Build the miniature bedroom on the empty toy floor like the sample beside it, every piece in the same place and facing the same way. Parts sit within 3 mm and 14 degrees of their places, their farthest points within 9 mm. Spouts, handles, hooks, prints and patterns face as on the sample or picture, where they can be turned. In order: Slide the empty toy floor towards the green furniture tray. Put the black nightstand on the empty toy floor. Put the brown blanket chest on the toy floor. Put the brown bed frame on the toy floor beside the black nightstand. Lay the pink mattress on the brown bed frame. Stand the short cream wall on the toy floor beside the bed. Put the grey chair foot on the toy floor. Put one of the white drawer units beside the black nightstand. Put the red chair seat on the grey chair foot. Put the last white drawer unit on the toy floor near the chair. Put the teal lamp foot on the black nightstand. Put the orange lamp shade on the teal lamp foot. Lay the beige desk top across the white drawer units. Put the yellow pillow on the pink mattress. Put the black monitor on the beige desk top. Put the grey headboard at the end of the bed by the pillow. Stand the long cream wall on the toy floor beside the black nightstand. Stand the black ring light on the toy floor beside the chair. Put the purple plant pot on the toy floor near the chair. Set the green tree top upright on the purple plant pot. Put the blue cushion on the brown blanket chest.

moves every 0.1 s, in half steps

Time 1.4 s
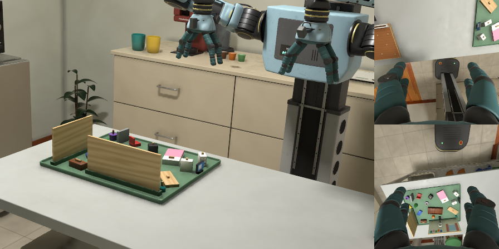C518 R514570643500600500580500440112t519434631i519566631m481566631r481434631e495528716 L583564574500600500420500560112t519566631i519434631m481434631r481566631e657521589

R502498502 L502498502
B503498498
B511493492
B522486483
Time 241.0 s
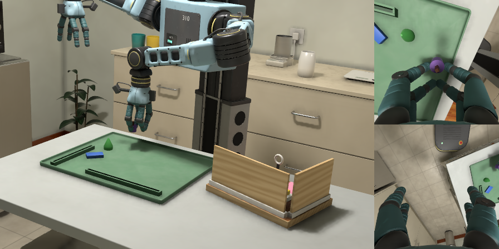C518 R406570687500600500563500422112t519434631i519566631m481566631r481434631e407528763 L473626629499600500528500596020t518518630i519483631m481493627r481506627e534553592

L642498429500478498500e667490500
L642500429500476498500
L642502429500474498500
L642502429500472498500
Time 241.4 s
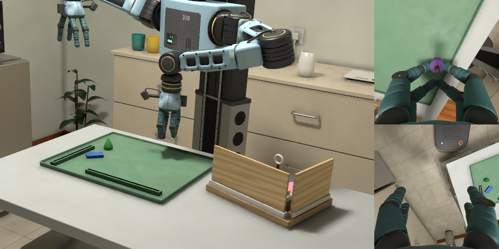C518 R406570687500600500563500422112t519434631i519566631m481566631r481434631e406527763 L494626619498600500516500599020t518518630i519483631m481493627r481506627e565552595

L642502429500472496500
L642500429500472496500
L642500429498474498500e635502613
L642500429498474498500e619504620
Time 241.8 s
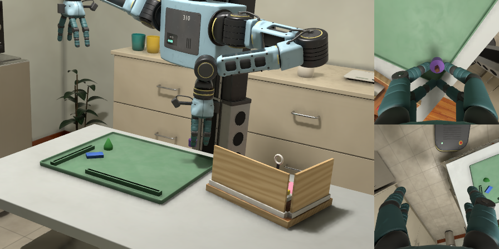C518 R407570687500600500563500422112t519434631i519566631m481566631r481434631e406527763 L517626606499600501499499600020t518518630i519483631m481493627r481506627e592552610

L642500429498474498500
L644500430500476498500
L642502429500478498500e556494599
L640504431498480498500e539498584
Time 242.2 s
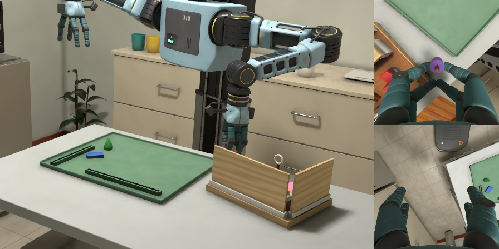C518 R407570687500600500563500422112t519434631i519566631m481566631r481434631e406527763 L541626594499600501485499599020t518518630i519483631m481493627r481506627e607552630

L630510436498482498500
L600518452498486498500
L567524469
L536522483
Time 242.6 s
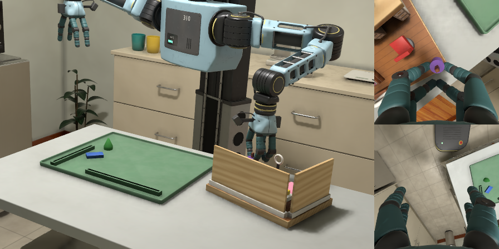C518 R407570687500600500563500422112t519434631i519566631m481566631r481434631e406528763 L559628585499600500477499597020t518518630i519483631m481493627r481506627e610552638

L517514493
L508506499
hold
hold
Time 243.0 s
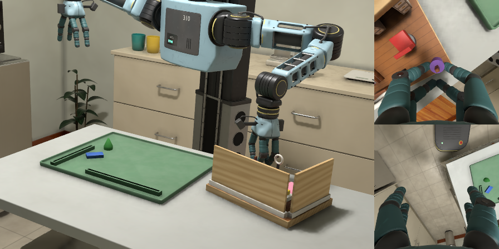C518 R407570687500600500563500422112t519434631i519566631m481566631r481434631e406528763 L561630584499600500476500597020t518518630i519483631m481493627r481506627e610551638

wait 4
L498498504
hold
hold
hold
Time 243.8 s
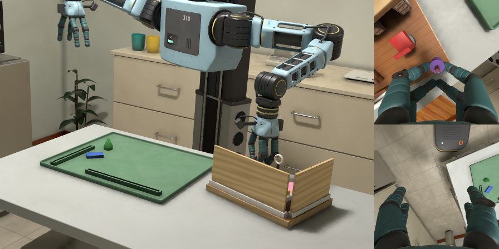C518 R407570687500600500563500422112t519434631i519566631m481566631r481434631e406528763 L561630584500600500476500597020t518518630i519483631m481493627r481506627e610551638

L500502502500498500500
L502504502
L502506504
L502506504
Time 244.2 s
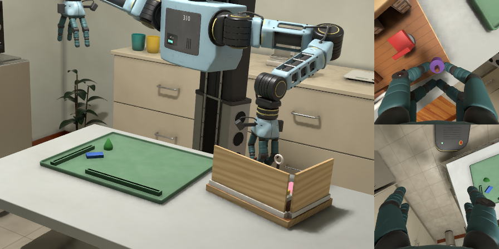C518 R407570687500600500563500422112t519434631i519566631m481566631r481434631e406528763 L561631584500600500476500597020t518518630i519483631m481493627r481506627e610551638

L500506502
L500506502
L500508502
L502508502
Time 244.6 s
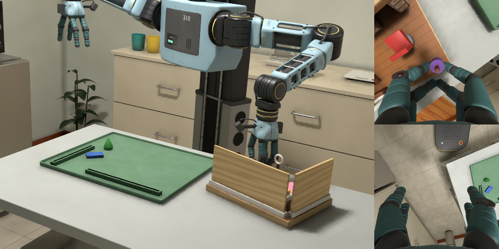C518 R407570687500600500563500422112t519434631i519566631m481566631r481434631e406528763 L561633584500600500476500597020t518518630i519483631m481493627r481506627e610551638

hold
hold
hold
L500508502
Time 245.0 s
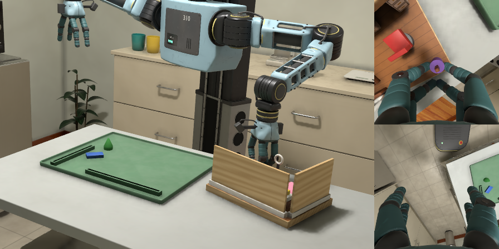C518 R407570687500600500563500422112t519434631i519566631m481566631r481434631e406528763 L561633584499600500476500597019t518518630i519483631m481493627r481506627e610551637

L500512502e498510498
L500512502e498508496
hold
hold
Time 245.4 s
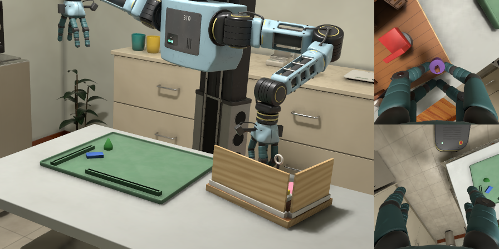C518 R407570687500600500563500422112t519434631i519566631m481566631r481434631e406528763 L561635584499600500476500597018t518518630i519484631m481493627r481506627e610552637

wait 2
Lt500494498i500510496m500502499r500498499
Lt500498500i500504499m500501500r500499500
Lt500501500i500499500m500499500r500501500
Lt500503500i500497500m500497500r500503500
Lt500505500i500495500m500495500r500505500
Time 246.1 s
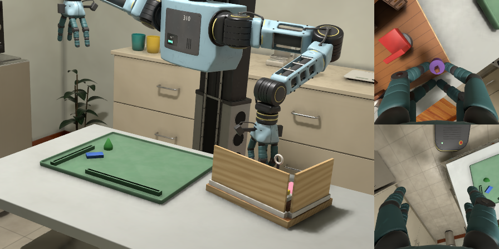C518 R407570687500600500563500422112t519434631i519566631m481566631r481434631e406528763 L561635584499600500476500597023t518520631i519481631m481491627r481508628e610552637

Lt500508500i500492500m500488502r500513502
Lt500505500i500491500m500487503r500514503
L502498502t500502500i500492500m500489503r500512503
Li500494500m500493502r500508502
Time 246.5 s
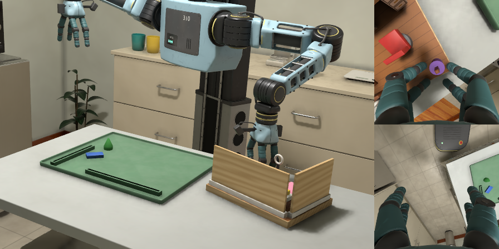C518 R406570687500600500563500422112t519434631i519566631m481566631r481434631e406528763 L561635584500600500476500597036t518526631i519474631m481480630r481520630e609552637

Li500497500m500496501
L500496502i500501500
L498480504i500503500m500498500
L492458505r500501500
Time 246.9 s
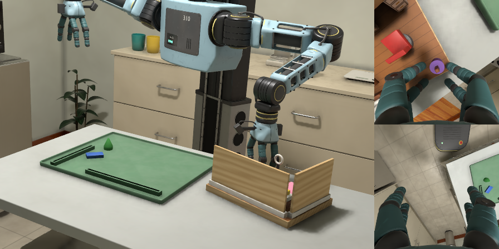C518 R407570687500600500563500422112t519434631i519566631m481566631r481434631e406528763 L561633584500600500476500597036t518526631i519473631m481476631r481524631e610552637

L462438517500498498500
L425430528e494500479
L390440539500496498500e480506450
L370456543500494498500e464510423
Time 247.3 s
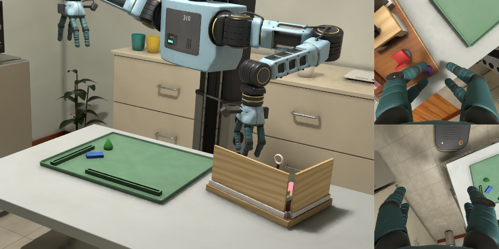C518 R407570687500600500563500422112t519434631i519566631m481566631r481434631e406528763 L548623589501600500474500597035t518526631i519474631m481475631r481525631e609552635

L360474549e450508404
L357488550502494500500
L357496552502492500500
L355498552502492500500
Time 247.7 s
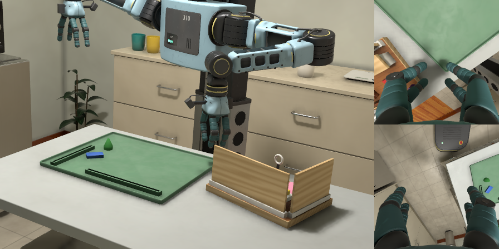C518 R407570687500600500563500422112t519434631i519566631m481566631r481434631e406527763 L527620596502600500471500596035t518526631i519474631m481475631r481525631e598552617

L355500554500492500500
L353500552500492500500
L355500552502492500500
L353498552502492500500e339492429
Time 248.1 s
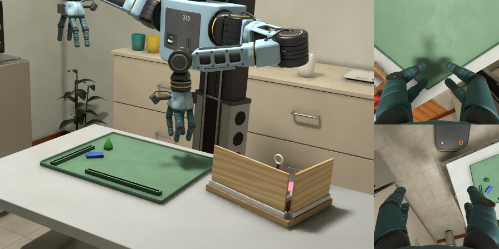C518 R406570687500600500563500422112t519434631i519566631m481566631r481434631e406527763 L502621604503600501466501594035t518526631i519474631m481475631r481525631e576551599

L355498554502492500500e336490448
L353498554500492500500
L355500552500492500500
L355504552500494502500
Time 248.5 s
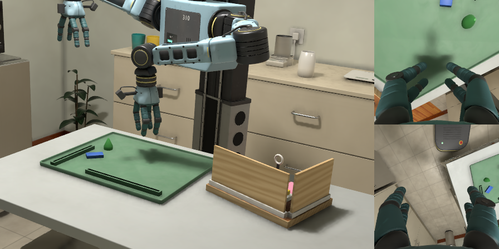C518 R406570687500600500563500422112t519434631i519566631m481566631r481434631e406527763 L478620612505600501462501592035t518526631i519474631m481475631r481525631e547550592

L361514551502494502500
L374526546
L407536534500496502500
L442536521
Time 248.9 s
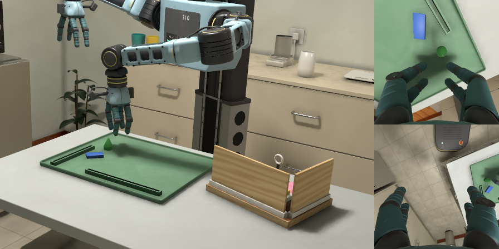C518 R406570687500600500563500422112t519434631i519566631m481566631r481434631e406527763 L454625620506600502459501591035t518526631i519474631m481475631r481525631e524553595

L473528510
L490518503
hold
hold
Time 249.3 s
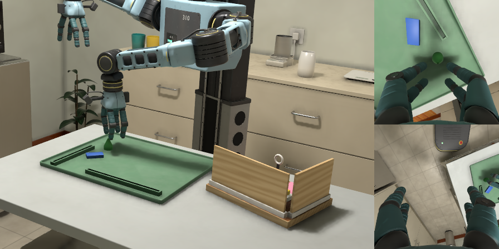C518 R406570687500600500563500422112t519434631i519566631m481566631r481434631e406527763 L452628621505600502459500591035t518526631i519474631m481475631r481525631e520555596

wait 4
L504498500
hold
hold
L502500500
hold
hold
